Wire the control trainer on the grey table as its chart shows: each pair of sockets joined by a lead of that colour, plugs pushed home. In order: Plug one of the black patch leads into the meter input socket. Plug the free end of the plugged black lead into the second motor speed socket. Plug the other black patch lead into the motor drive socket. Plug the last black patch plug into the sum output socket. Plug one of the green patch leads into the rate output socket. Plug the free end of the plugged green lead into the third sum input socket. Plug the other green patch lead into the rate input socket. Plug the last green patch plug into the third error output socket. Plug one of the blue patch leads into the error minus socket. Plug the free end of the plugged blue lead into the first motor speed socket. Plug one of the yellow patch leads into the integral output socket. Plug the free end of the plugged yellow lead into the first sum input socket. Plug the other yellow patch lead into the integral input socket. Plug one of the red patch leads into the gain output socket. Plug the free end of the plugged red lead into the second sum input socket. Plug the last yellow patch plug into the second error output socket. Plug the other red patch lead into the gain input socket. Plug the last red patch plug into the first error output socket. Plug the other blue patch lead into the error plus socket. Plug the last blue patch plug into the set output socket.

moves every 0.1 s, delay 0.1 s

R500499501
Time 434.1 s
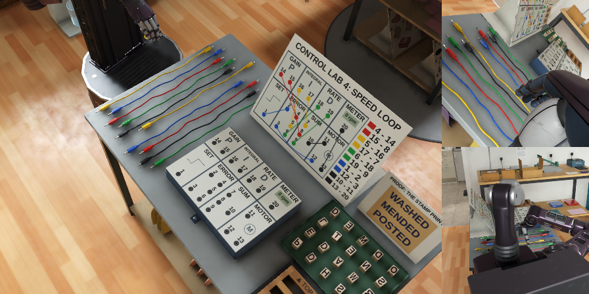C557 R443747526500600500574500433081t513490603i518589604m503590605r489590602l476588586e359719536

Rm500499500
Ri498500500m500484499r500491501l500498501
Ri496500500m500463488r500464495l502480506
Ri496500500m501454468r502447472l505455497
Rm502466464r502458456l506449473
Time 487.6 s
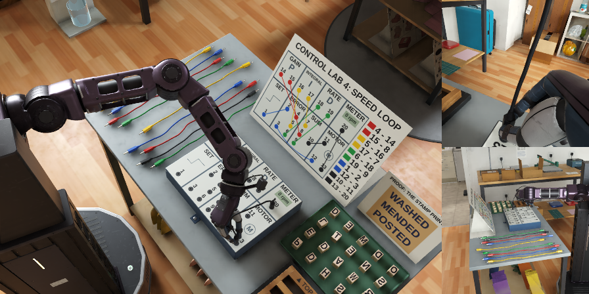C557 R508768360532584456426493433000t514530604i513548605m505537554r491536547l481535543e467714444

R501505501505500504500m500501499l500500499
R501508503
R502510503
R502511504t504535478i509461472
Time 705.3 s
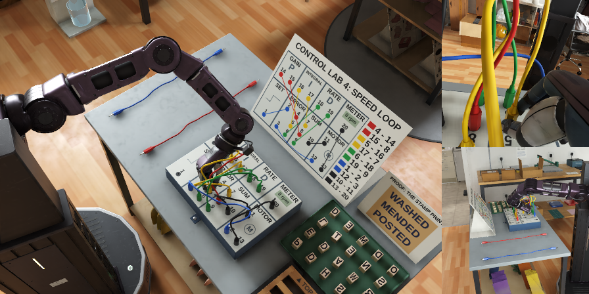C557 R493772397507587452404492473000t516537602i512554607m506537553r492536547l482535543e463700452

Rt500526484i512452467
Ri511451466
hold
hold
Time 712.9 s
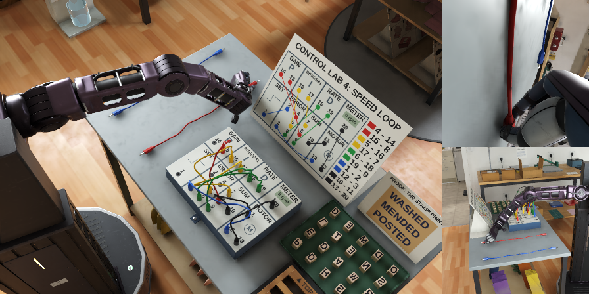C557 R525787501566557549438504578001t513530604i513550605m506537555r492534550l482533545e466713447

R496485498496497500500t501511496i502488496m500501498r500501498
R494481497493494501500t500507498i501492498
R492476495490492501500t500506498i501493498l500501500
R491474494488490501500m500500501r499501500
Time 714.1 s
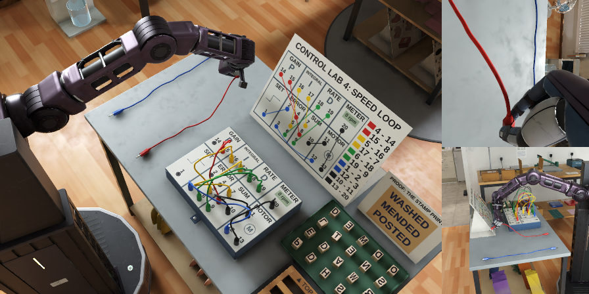C557 R513761489546583532412536532002t513530604i513550605m506538553r492536547l482535543e460684449

R483485478481486496500
R483487476482486495500
R484489474482486495500
R485490473483487495500e480486516
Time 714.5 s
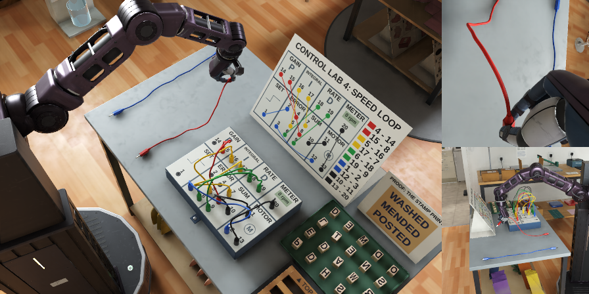C557 R505755478547587517412548499002t513530604i513550605m506538553r492536547l482535543e450672455

R487491472483487496500
R488492471483486497500
R489493469483486498500
R490494468483486498500
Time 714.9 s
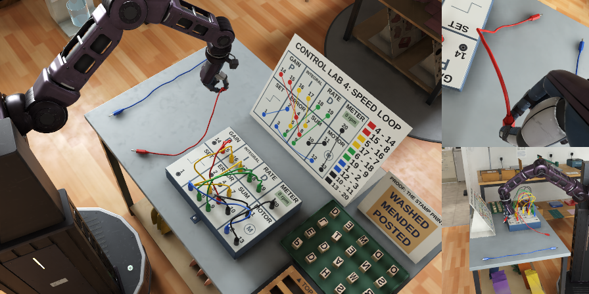C557 R501752468549587507417549474002t513530604i513550605m506538553r492536547l482535543e444668459

R491497468482486499500
R491499468481486500500
R493502468480487501500
R494506469480489502500
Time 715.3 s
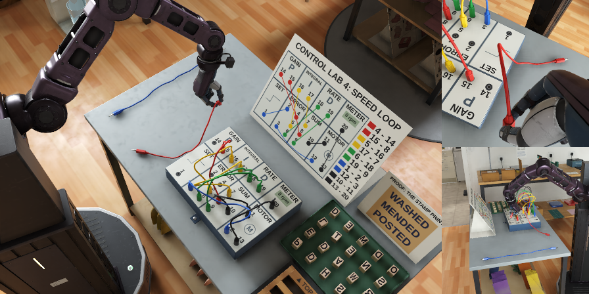C557 R497751454549587495425539446002t513530604i513550605m506538553r492536547l482535543e439666464

R494510472480490503500
R495511476482492503500t500511496i502489496
R496512480484494503500t500507498i501493498
R497514483485497504500t500506498i501495498m500500501r500500501l500499501
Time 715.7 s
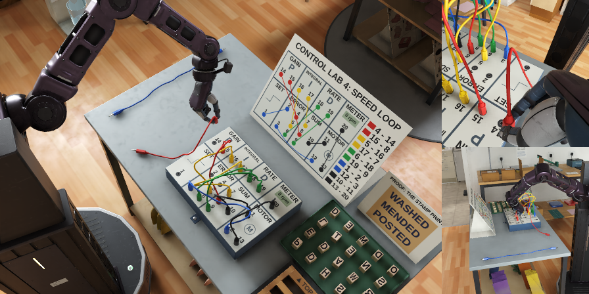C557 R495755443547586478432519429002t513530604i513550605m506538553r492536547l482535543e437672471

R498514487488498504500
R498512492491499503500m500499502
R498509495494500502500r500500501l501500501
R499507497496501501500
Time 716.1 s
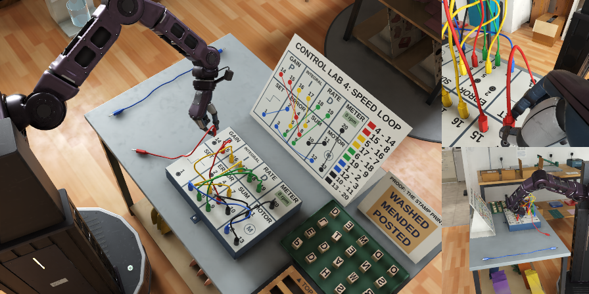C557 R494761438543583466434503425002t513529604i513551605m506537555r492536548l481534544e439680474

R499505498
R499503499499501500500
hold
R499500500
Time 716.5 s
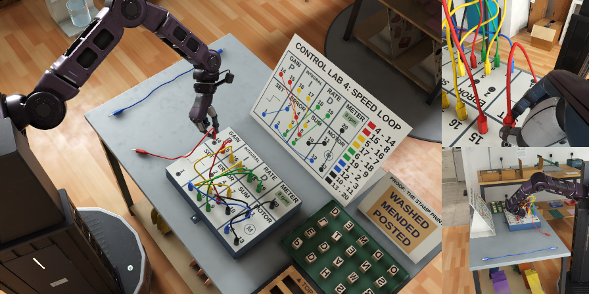C557 R494763437542583463433501426002t513530604i513551605m506537555r492536549l482535544e441684475

hold
hold
hold
R499500500
R499502500499500500500
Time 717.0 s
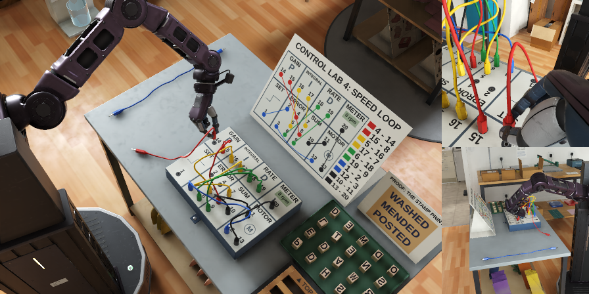C557 R494763437542583463433501426002t513530604i513551605m506537555r492536549l482535544e441684475

R499503500498500500500
R499504500498500499500
R499504501498500499500
R499504500e506504497
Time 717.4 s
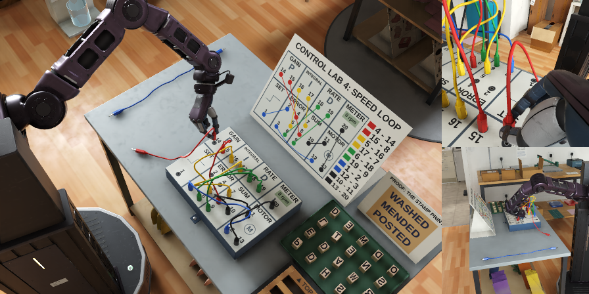C557 R494764437542582461433499426002t513530604i513551605m506537555r492536549l482535544e441685476

R499505500
R499505500
R500504500
R499503500
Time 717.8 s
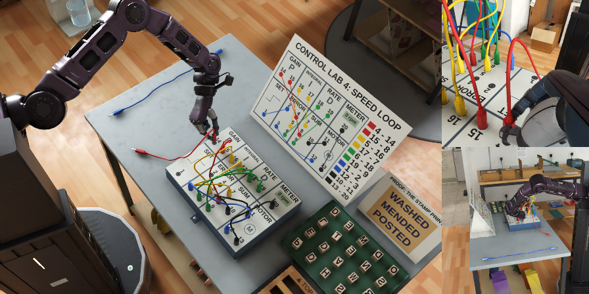C557 R494766437542581460433498426002t513530604i513551605m506537555r492536549l482535544e442687475

R499502500
hold
Rt500507498i501492498
R499501499t500508498i501491498m500501499r500500499
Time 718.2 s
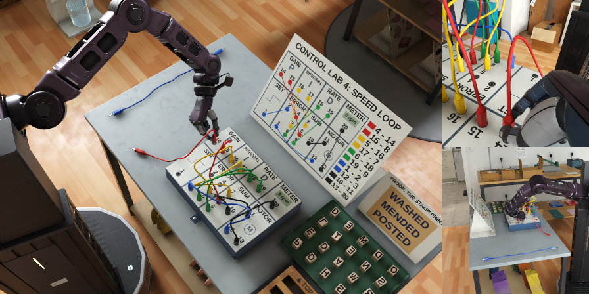C557 R494767437542581460433499426002t513530604i514551605m506537555r492536549l482535544e443687475

Rt500510497i501490497l500500499
Rt500515495i502485495
R500501500502500502500t502526488i505474487
R500502500504500504500t505537477i509464476
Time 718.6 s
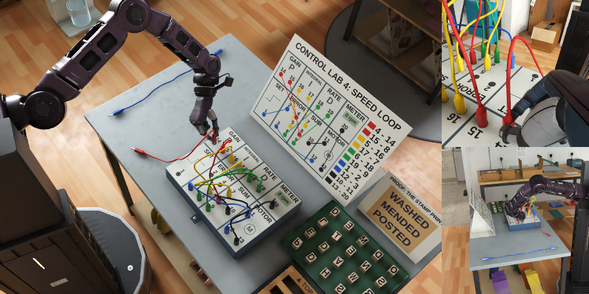C557 R494767437542581460433499426001t514530604i513550605m506538554r492536548l482535544e443687475

R500503499505500505500i509464475m500500499
R501504500505500506500i509463475r500500499
R502506501504500505500
R502508502r500501499
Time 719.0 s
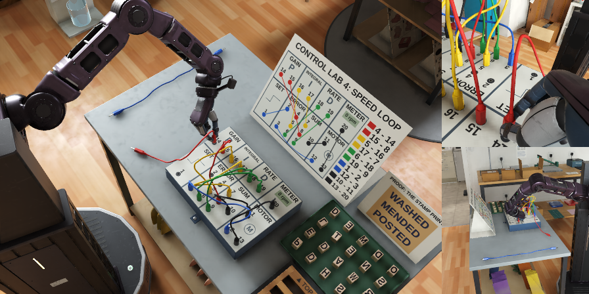C557 R495768437536587465433498426000t514532603i513550605m506538553r492536548l482535543e446686471

R501510503
R501512503
R502513503t503533479i509461474l500501499
R502511502t500531480i509460473
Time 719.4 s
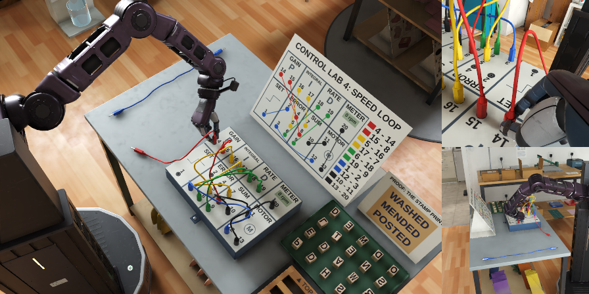C557 R495770438535587466433498426000t516534603i513552606m506538553r492536547l482535543e447688471

Rt502532479i509460474
R501509501
hold
hold
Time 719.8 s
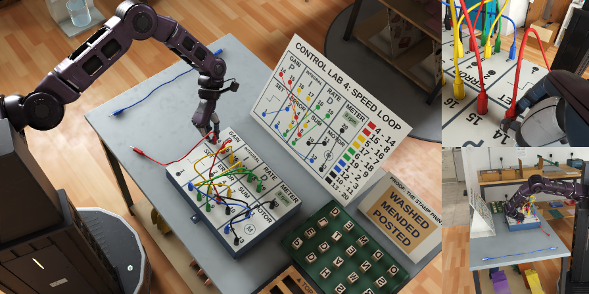C557 R495771438535587465433498426000t517536602i513554606m506538553r492536547l482536542e448689471

hold
R499505499t500517492i504476491
R498503498t500499500i500499500
R497500497t500498500i500502500
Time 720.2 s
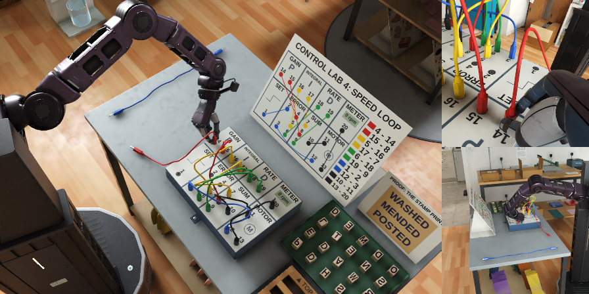C557 R495771438535587466433498426000t518536602i513554606m506538553r492536547l482536542e447689471

R496498496t499497500i500504500
Rt498492500i500506499m500500502r500500501l500499501
Rt496490501i500502500m500500505r500498505l501497503
Rt495490501r500499503l500499503
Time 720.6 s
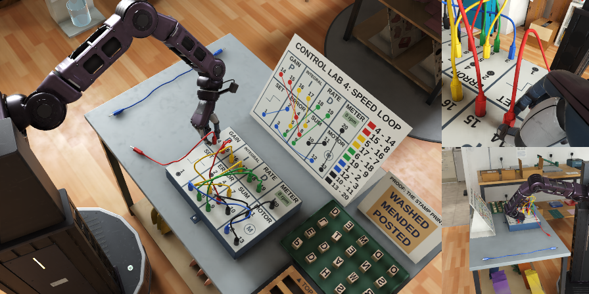C557 R494771437535587466433498426008t517528603i513559605m506538554r492536548l482535543e447687471

R499499500t497495501i500498500m499500505r500498505l500500504
Rm499499503r500500503l500499504
R497495501503499500500m500499503
R495487503507497500500m500499503r500500502l501499502
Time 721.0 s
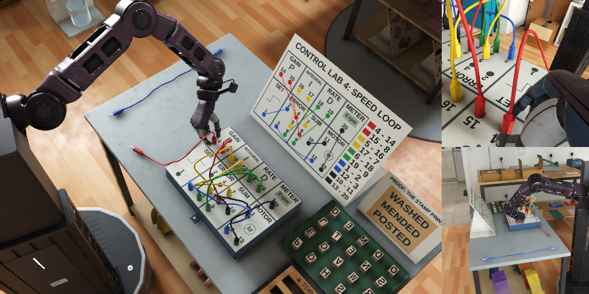C557 R494771437535588468433500426014t513521604i513557605m505537560r492535553l482533549e446686471

R488476503514494503500m500500502
R480466503522490509500l500500501
R468465500526488516500r500499501
R456472495526487523500
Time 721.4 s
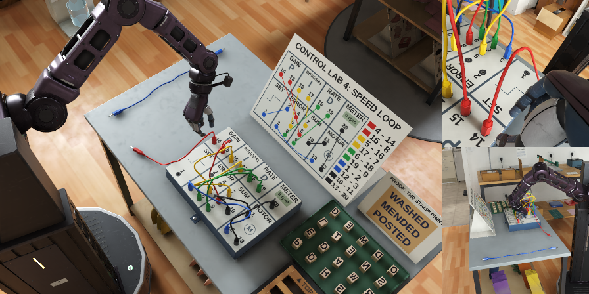C557 R488761440530595492441512420013t513521604i513557605m505536562r492534555l482532550e442672466

R446484491524486528500
R439495489522485532500
R438508490519485534500e517496453
R440519492517486535500
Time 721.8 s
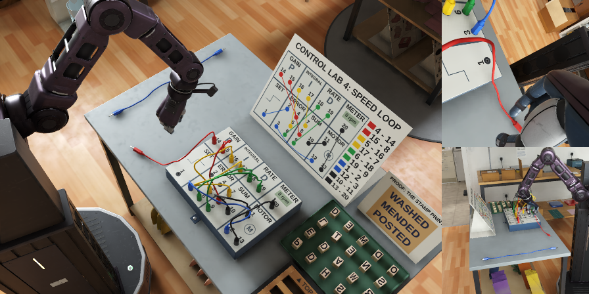C557 R464755438490595529451520415013t513521604i513557605m505536562r492533555l482532550e440654441

R449529495512488535500
R461535497506491534500
R475534499501494528500
R486527500498496519500
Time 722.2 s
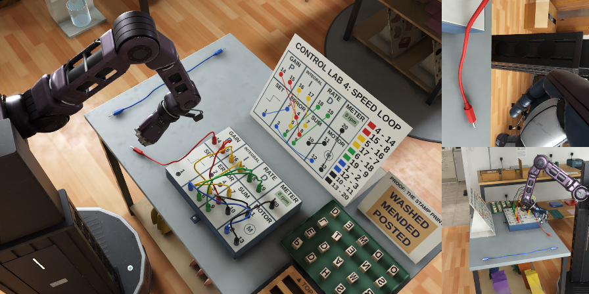C557 R443768436440571537456510411013t513521604i513557605m505536562r492533555l482532550e458670432

R493516500498498510500
R496507500498500504500
hold
hold
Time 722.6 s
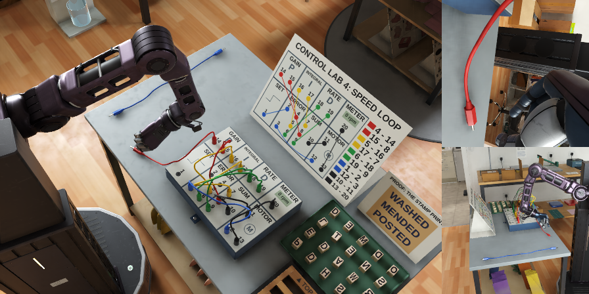C557 R441772436433565535457504410013t513521604i513557605m505536562r492533555l482532550e462678434

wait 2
R498503500502500498500
R496507500503500496500t500506499i501493498
R494514500504500497500t500502500i500498500
R493520501504500500500t500507498i501492498m500500499r500500499l500501499
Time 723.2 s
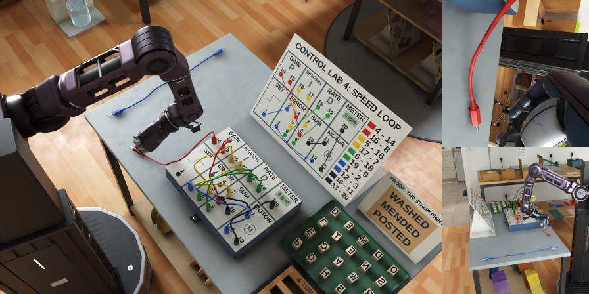C557 R441775436435567537457508410009t513524604i513554604m505536562r492533555l482532550e462677434

R494524501503500505500t499498501i499502501m500500501r499500500l500501500
R496524501500499509500t500506499i500495499m500500499r500500499
R497520501499499509500t500497501i499504501m500500501r500500501
R498514501499499506500
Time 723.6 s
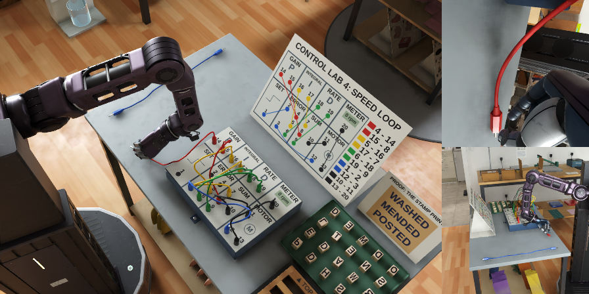C557 R439784437429560538457506410004t513527604i513551604m505536562r492533555l482533550e465687436

R499509500l501499500
R499505500499500500500
R499502500
hold
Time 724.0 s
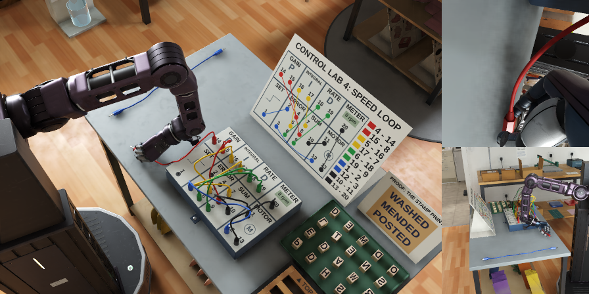C557 R439787437427557537457504410010t513523604i513555605m505536563r492533556l482533550e467694438

hold
Rt500505500i501496500
hold
Ri501495500
Rt500504500i501494500
Rt500504500i501493500
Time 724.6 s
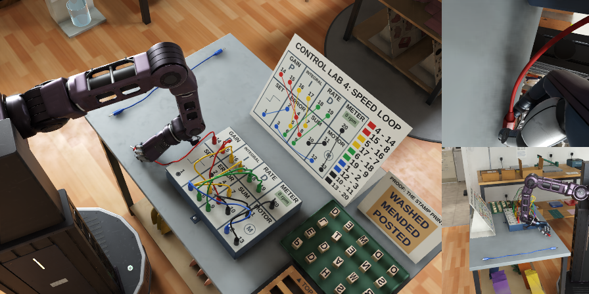C557 R439787436427557537457504410005t513527604i513554606m505536563r492533556l482532550e467694438

Rt500501500i501495499
Rt500504498i501492497m500500499r500501499
Rt501509496i502487495m500500497r500500498l500500498
Rt501513495i503485494r500500497
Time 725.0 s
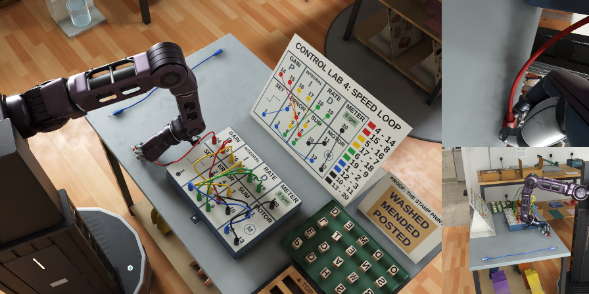C557 R439787436427557537457503410003t513528605i513552606m505536563r492534556l483532550e467694438

Rm500500497l501500498
Rm500500497r500500498l501500498
Rr500500498
Ri502487496m500500497r500500498l500500498
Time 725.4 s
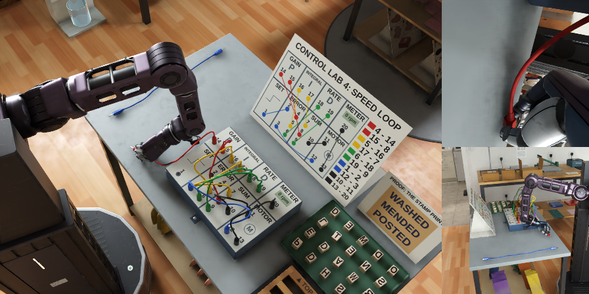C557 R438787436427557537457503410001t513530604i513550605m505537558r492533552l483533547e467694438

hold
Rm500500497r500500498l500500498
hold
R500497501500500498500
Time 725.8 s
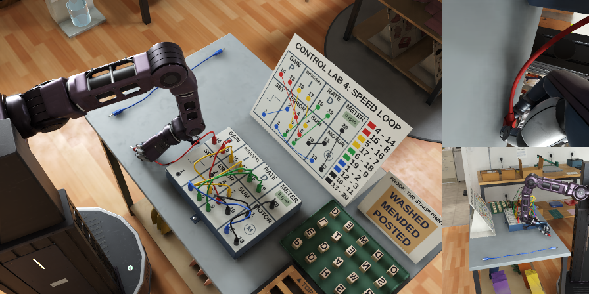C557 R439787436427557537457503410001t513530604i513550606m505537555r492533550l483533545e467694438

R500492501500501496500m500501498r500501498l500501499
R501484500499503493500t502510497i502490496
R502479499498504491500t501506499i501494498
R504473498496506488500t500505499i500495498r499501500l500501500
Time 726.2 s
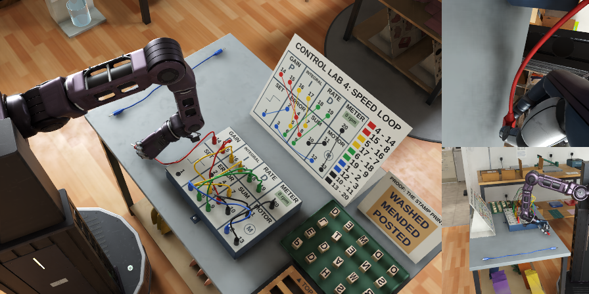C557 R440782437433564538454506411002t514529604i514549605m505538553r492534548l482534544e465686435

R507470498494508486500m500500501r499502500
R510467497492510483500m500499502
R513466497490512481500r500500501l500500501
R517468496488514480500
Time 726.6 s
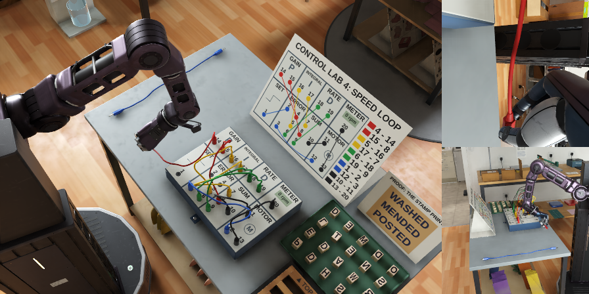C557 R445769435456582538444508417002t513529604i513550605m506537555r491535548l482534544e455667433

R521471495486516480500
R525477493484517481500
R528483492483517482500
R531489489482517483500
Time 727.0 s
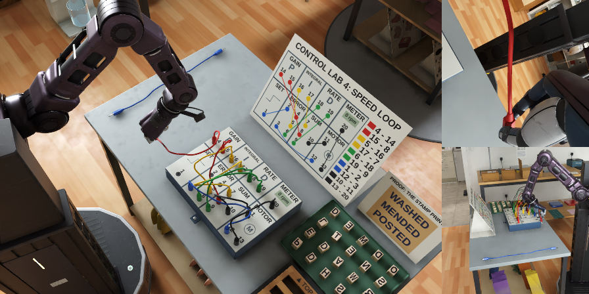C557 R455761432485595526430508429002t513529604i513550605m506537555r492535549l482534545e447658436

R533494486481517483500
R536497483480517484500
R538499480480517486500i501495499
R539500477480516488500t501506498
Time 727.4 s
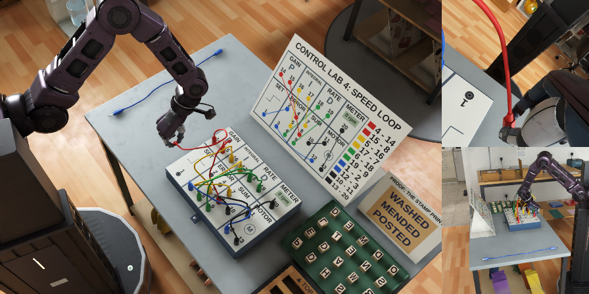C557 R472758423512599495415508448002t513529604i513550605m506537555r492535549l482534545e445662449

R539501475480515489500t501508498i501493498
R538503474480513491500t501509497i501491497m500501499r500501499l500500499
R534504475482511494500t501510497i502490497r500501498l500501499
R529506477485509496500t501511496i502489496m500501498
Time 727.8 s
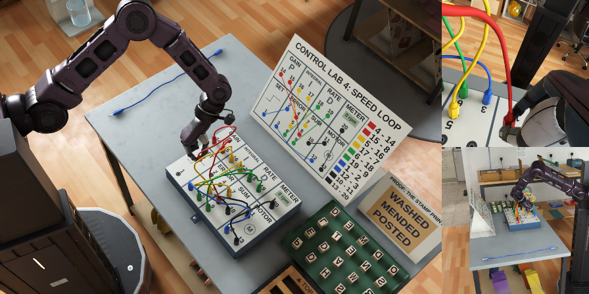C557 R487759413519593468408506462002t514530604i513550605m506537554r492535549l482534544e451672454

R524506479488507497500t501512495i502487495l500501499
R518506483491505499500
R513506488493504500500t501510497i502490497
R508507493495502500500t500506498i501494498
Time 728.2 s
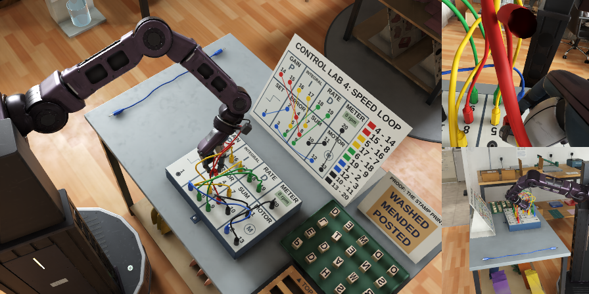C557 R496761404517586452404503471002t514530604i513549605m506538553r492536547l481535543e459686453

R504506496497501501500t500505499i500496499m500499501l501499501
R501504498m500499502r500500501
R500502499
Ri501494498l500500501
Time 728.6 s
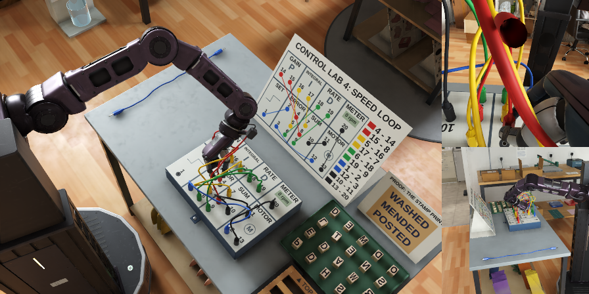C557 R498764402515584448404500473002t513529604i513550606m506537554r492536548l482535544e461692452

hold
hold
R499501500499500500500
R499503500498500501500
